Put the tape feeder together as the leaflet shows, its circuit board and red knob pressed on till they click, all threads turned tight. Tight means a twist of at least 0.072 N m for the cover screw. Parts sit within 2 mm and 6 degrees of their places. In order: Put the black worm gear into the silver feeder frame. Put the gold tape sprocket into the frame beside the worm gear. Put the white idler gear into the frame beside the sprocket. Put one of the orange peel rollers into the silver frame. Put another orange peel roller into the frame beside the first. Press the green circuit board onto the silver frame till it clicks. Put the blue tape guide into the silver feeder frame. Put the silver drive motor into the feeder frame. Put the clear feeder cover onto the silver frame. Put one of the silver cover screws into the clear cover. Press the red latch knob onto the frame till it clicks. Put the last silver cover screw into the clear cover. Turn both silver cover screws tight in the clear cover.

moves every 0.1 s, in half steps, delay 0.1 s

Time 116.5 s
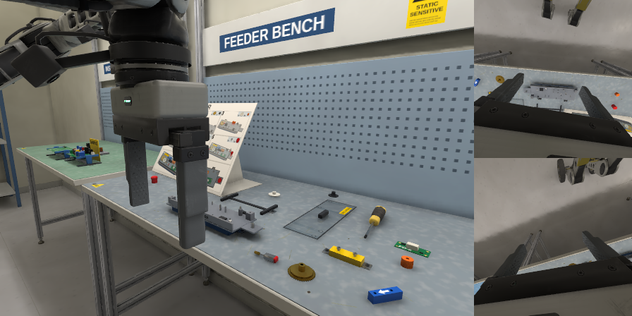C511 R480525313500600500436500576110e463488246 L443501395500600500435500576110e380459427

hold
B504500495
B516500483
B531499467
B544498452
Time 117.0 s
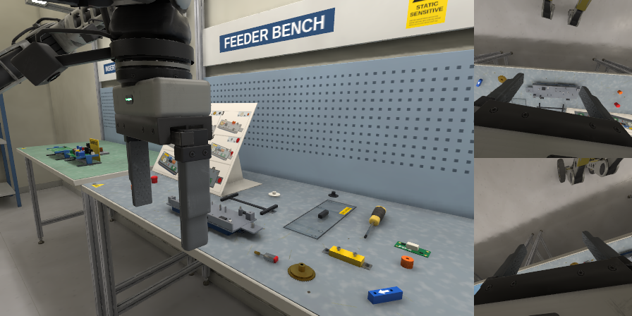C511 R482525312500600500438500579110e463488245 L448500395500600500438500579110e384459428

R504502500 L506502500 B553497442
B557497437
B557497437
B552497442
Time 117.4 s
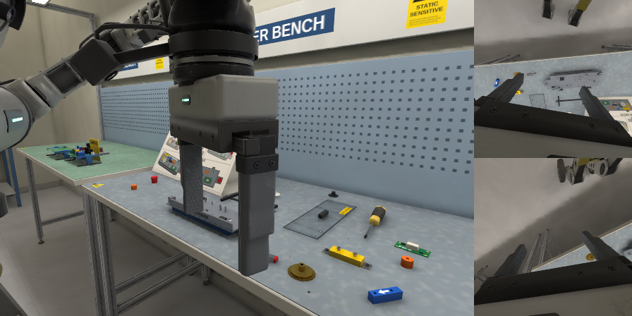C511 R497525305500600500453500588110e465489243 L478501392500600500453500588110e418459436

B544498452
R498500498 B532499465
B517499481
L496498502 B505499497
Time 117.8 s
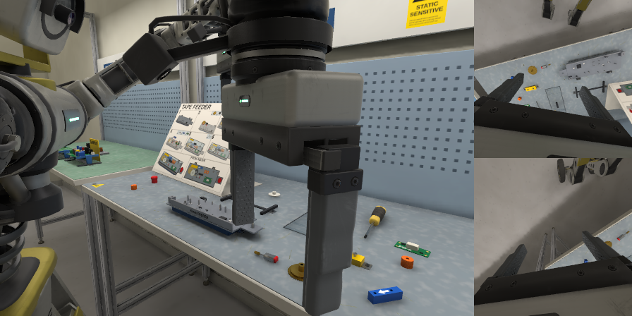C511 R507525298500600500465500594110e467489240 L500501387500600500465500594110e449459439

R496498500 B501500510
B505501521
B510501532
R504502504 L504502504 B515500542
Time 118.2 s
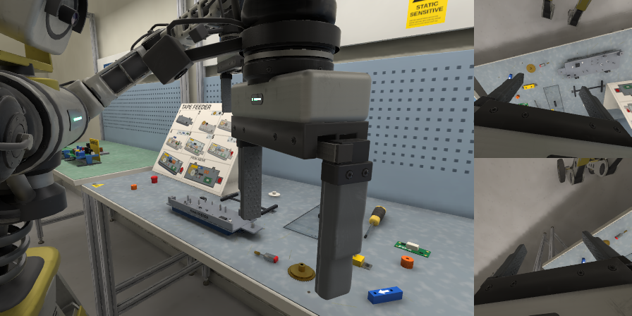C511 R510525303500600500462500592110e471488242 L499501392500600500461500592110e449459440

L500502502 B518500551
R502500502 B520501559
L500500502 B522502566
B524502571
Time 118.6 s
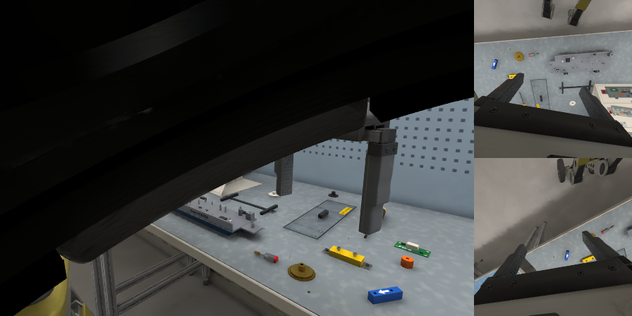C511 R524525324500600500447500585110e494488257 L499501410500600500447500585110e442459450

B525501575
B525501577
B525502578
B525502577
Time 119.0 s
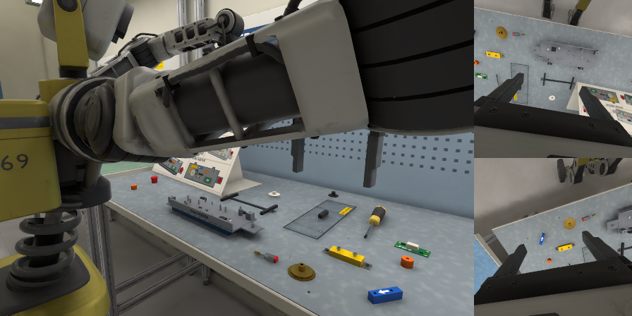C511 R538525358500600500429500570110e524487285 L494501436500600500429500570110e429459460

L498500502 B525502575
B524502571
B522501565
B519501558
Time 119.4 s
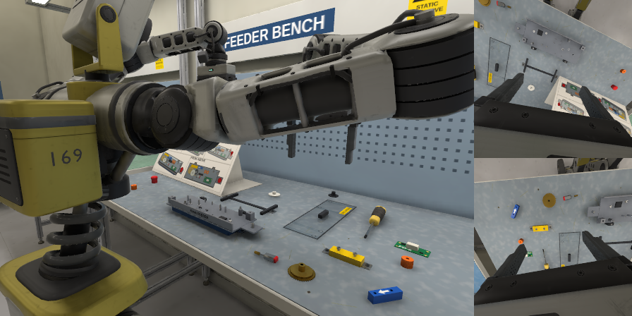C511 R543525393500600500415500553110e546487319 L482501459500600500415500552110e414459468

B516501550
L500500498 B513501542
B510500532
R500500498 L502500498 B507500521
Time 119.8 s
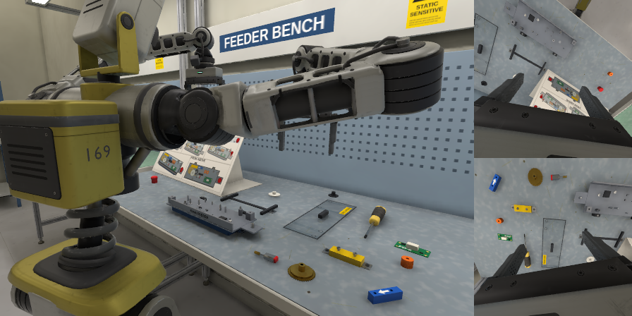C511 R542525415500600499408500540110e556487345 L472501472500600500408500539110e402459472

B503500510
R500500496 L502500498
hold
hold
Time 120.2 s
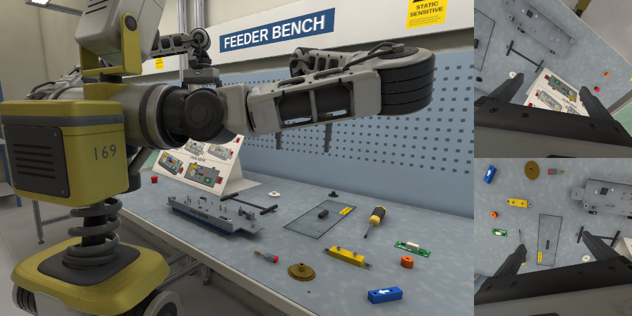C511 R541525419500600500407500537110e558488351 L470501474500600500407500537110e399459472

hold
hold
hold
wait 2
R504502500500502500500
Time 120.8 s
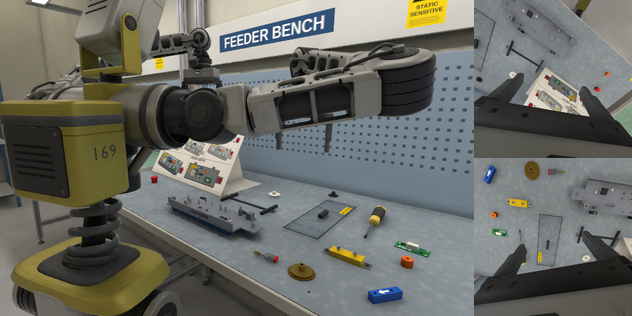C511 R541525419500600500407500537110e558488351 L471501474500600500407500537110e400459472

R508504500502506502500
R512508502502508504500
R516510501502512506500e500512490
R518514503504514506500e500518490
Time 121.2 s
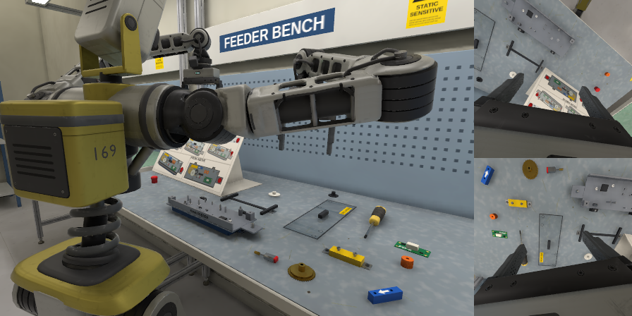C511 R543526419498600501409498541110e558490351 L471501474500600500407500537110e400459472

R520516505506516508500e500526490
R522522505504518510500e502536492
R524526507504518510500e502536498
R522532511504518510500
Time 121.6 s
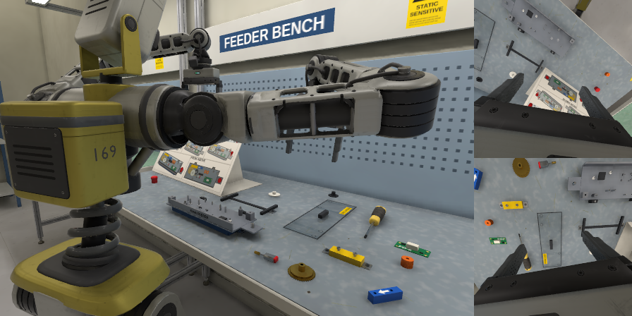C511 R548531420492600505416490553110e559496349 L471501474500600500407500537110e400459472

R519536517504518512500e504546504
R517540521502518512500e504546514
R513542530502516512500e505546522
R505544534502514512500e503544526
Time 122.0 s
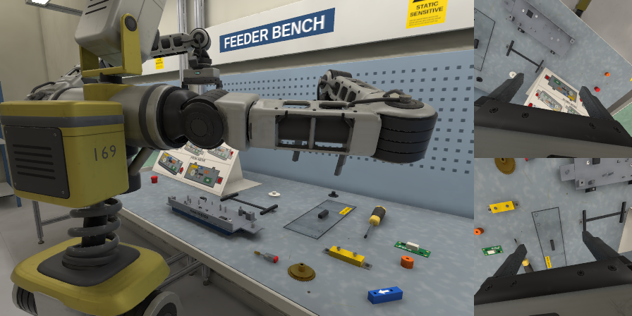C511 R552539424484598510425481563110e559505350 L470501474500600500407500537110e400459472

R501546540500510510500e503542534
R495546546498508508500e503538542
R490542550498506506500e503532548
R486538552496504504500e504524552
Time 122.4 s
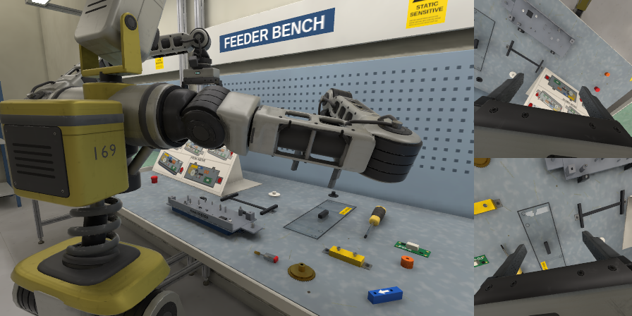C511 R552549434477597511431476569110e560515357 L471501474500600500407500537110e400459472

R484534555e502520558
R484530557496498498500e502510558
R484526557494498494500e500504562
R484520555496498490500e500494560
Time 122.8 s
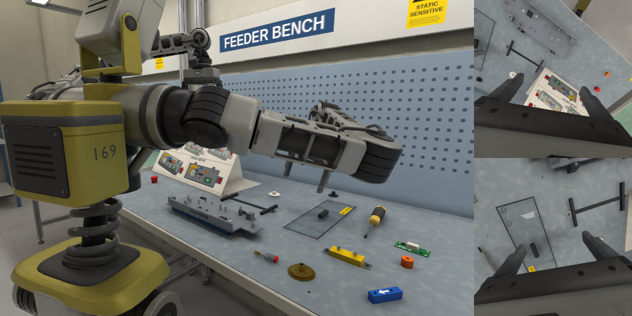C511 R548556446477597507432479570110e560519370 L471501474500600500407500537110e400459472

R486514550496496488500e498490556
R489510544496496486500e496490554
R491506540496496486500e496484548
R495502536498498486500e495480544
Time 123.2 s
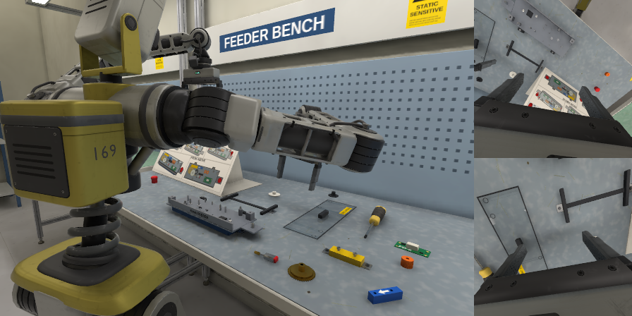C511 R546559456486599502428488568110e560518383 L471501474500600500407500537110e400459472

R499498532498498486500e495480536
R501498528498498486500e495484530
R503498522500498488500e497484522
R502496516500498492500e497488518
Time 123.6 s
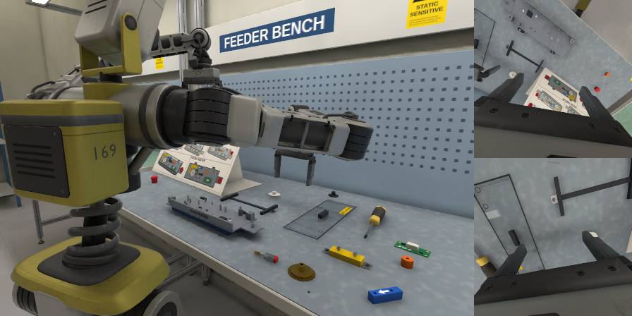C511 R545559463496600500426497567110e559514392 L470501474500600500407500537110e400459472

R502496510500500494500e498490510
R500498506500500496500e498494508
Re500498500
hold
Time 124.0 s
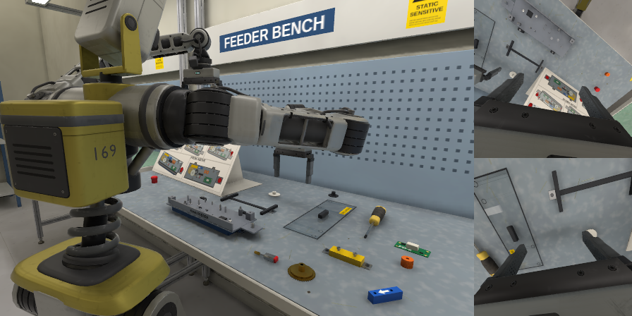C511 R546558465500600500426500567110e558512395 L471501474500600500407500537110e400459472

hold
R504500502 L498504500
R526502515504500496500 L492522502
R555504532508500492472 L484548506
R588506551516500486500 L470576511
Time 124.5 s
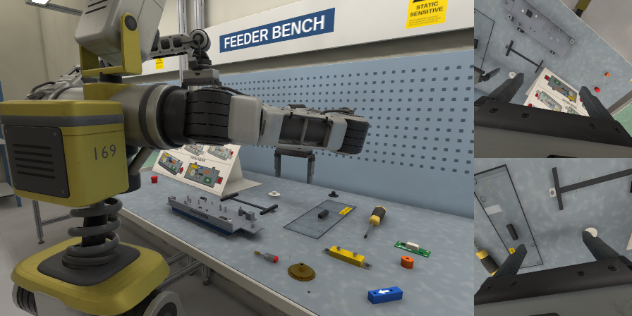C511 R548558466501600501426500567110e558511395 L470503474500600500407500537110e399460473

R610508565523500479460 L458594513
R622508572529500475460 L444600516e443538528
R624508574531500473477 L433598518e433536522
R618520570527500475500 L423590520
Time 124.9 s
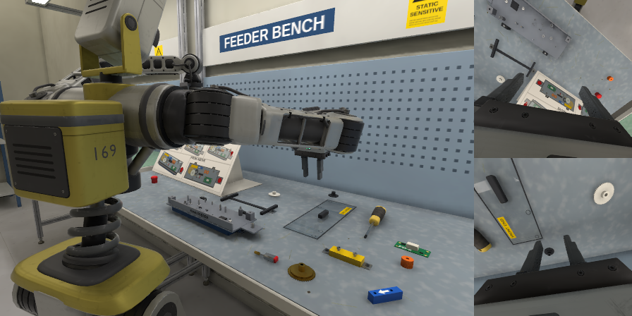C511 R571560480515598517426500567042e557512399 L461522477500600500407500537110e389468479

R606538561523500477500 L417582525
R569552538516500486500 L409576527
R531554517 L405570527
R508534506 L401562527e407536485
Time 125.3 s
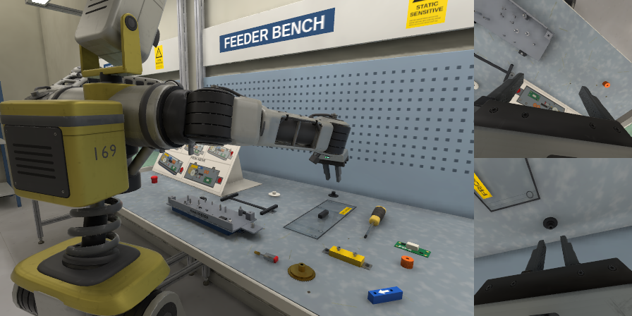C511 R592567492528591531426500567030e553515406 L443541482500600500407500537110e371477482

R500512502502500498500 L399558529e409532477
L399550529
L405546527
L425536522
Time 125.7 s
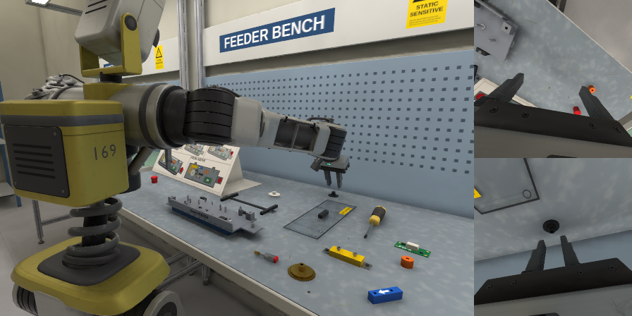C511 R593572493529590533426500567030e552517407 L421554488500600500407500537110e350485477

L448524516
L472512507
hold
hold
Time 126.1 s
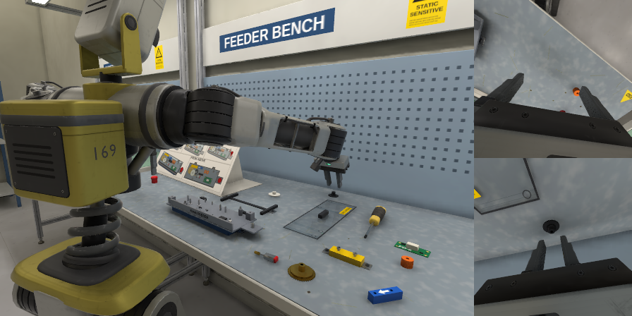C511 R593572493529590533426500567030e552517407 L408559492500600500407500537110e340490472

hold
hold
R500516500
R498530500
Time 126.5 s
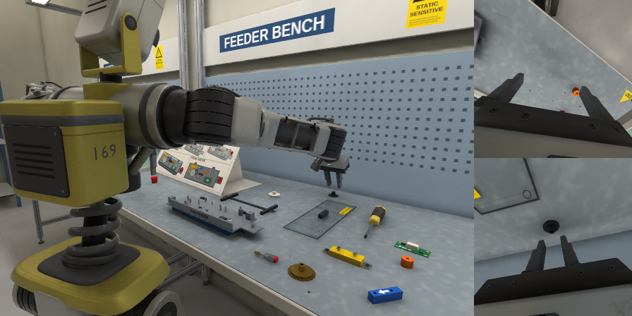C511 R593572493529590533426500567030e552517407 L408559492500600500407500537110e340490472

R498532500
R500524500500500500497
R500514500
R500506500500500500473
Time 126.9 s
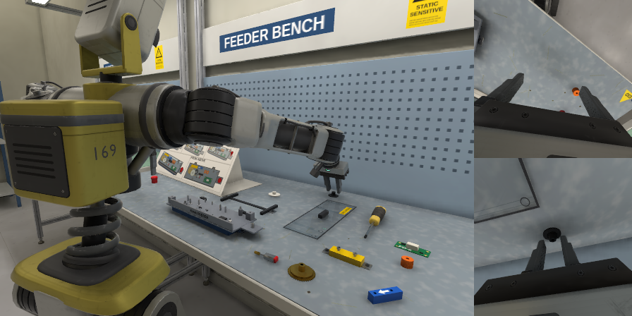C511 R593578492529590533426500567027e551519408 L408559492500600500407500537110e340490472

R500502500
hold
hold
R500496500
R500472500
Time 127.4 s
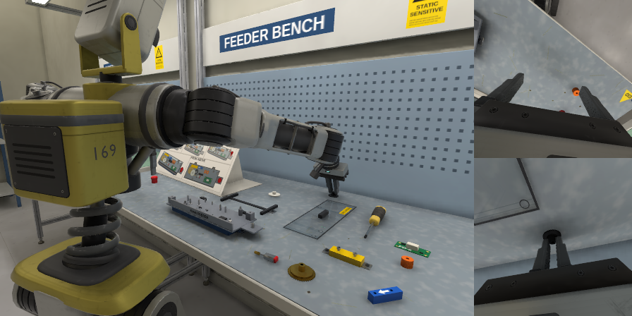C511 R593579492529590533426500567013e551519408 L408559492500600500407500537110e341490472

R496440498500502500500
R476414491500510500500 L500500500
R449404484500520500500
R413432471498528500500
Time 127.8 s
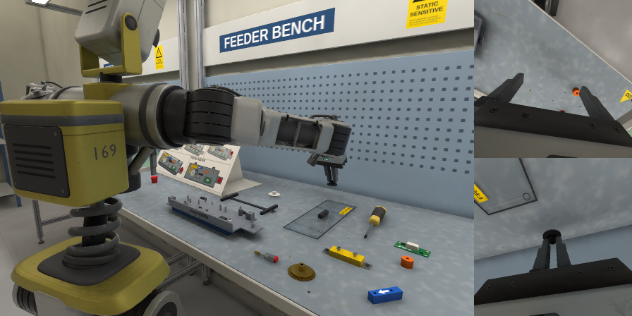C511 R589564491531590531430500571013e553515405 L409559492500600500407500537110e341490472

R385468462498534500500
R373492458498538500500
R371500456500542502500
R369504454500544502500
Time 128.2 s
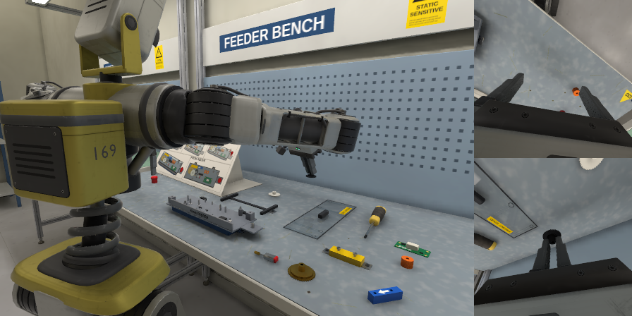C511 R564557483538590522450500587013e556512400 L408559492500600500407500537110e341490472

R369504454498546502500
R369502456498548500500e472502555
R367502456498548500500e468480563
R365502454498546502500e462464567
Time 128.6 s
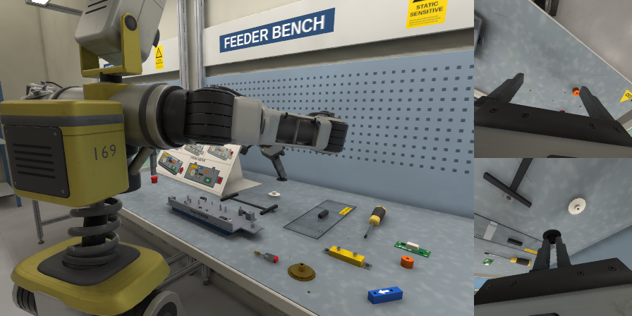C511 R536557473544590508483500598013e553514407 L409559492500600500407500537110e341490472

R365502454500546502500e454452571
R365500454500546500500e442448574 Le502498500
R367500454498544500500e430448574 Le500498500
R365500456498540502500e420442571
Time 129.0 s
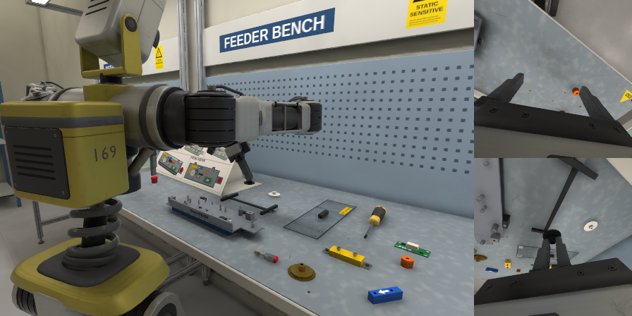C511 R507557463544590493516499599013e543504422 L408559492500600500407500537110e341490472

R365504456498536502500e408434565
R367508456500532502500e400438557
R377516460500528502500e405468547
R415532473500516502500e433504532
